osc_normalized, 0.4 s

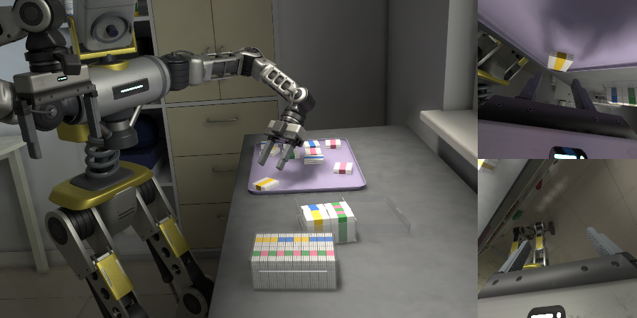R 316 -342 308, 0 0 -100, 0 -100 0, 110. L 345 254 67, -13 -70 -71, 98 -19 0, 57. Base. Camera 1012 -797 518, -56 76 -33, 82 57 -8

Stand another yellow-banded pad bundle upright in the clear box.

[0.000, 0.000, 0.000, 0.000, 0.000, 0.000, -1.00, -0.002, -0.003, -0.110, 0.000, 0.000, 0.000, -0.05, 0.000, 0.000, 0.000]
